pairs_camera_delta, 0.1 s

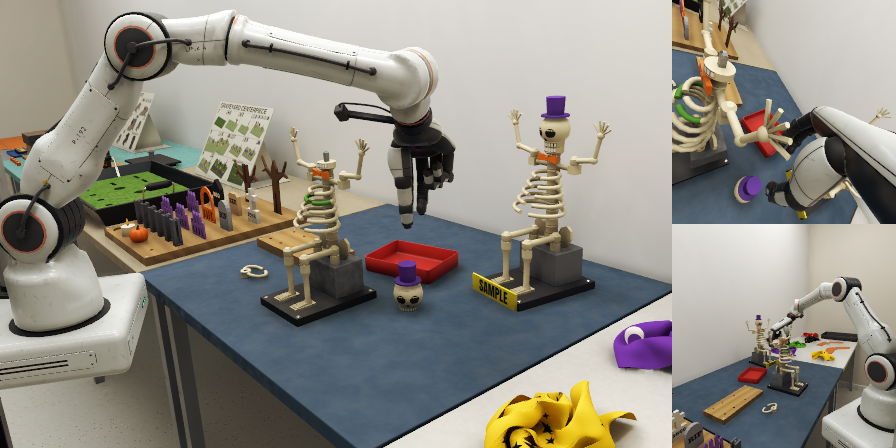R 142 -25 1216, 6 95 30, 28 -30 91, 64, tips 21 24 177, 34 108 178, 9 109 178, -14 57 93, -30 56 82. Camera 542, -7 -95 -30

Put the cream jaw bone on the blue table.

position x=+3 y=-52 z=+14 rotation rx=+0.5 ry=+7.6 rz=+2.5 grip=-1 thumb thumb_x=+0 thumb_y=+0 thumb_z=+0 index index_x=+0 index_y=+0 index_z=+0 middle middle_x=+0 middle_y=+0 middle_z=+0 ring ring_x=+0 ring_y=+0 ring_z=+0 little little_x=+0 little_y=+0 little_z=+2
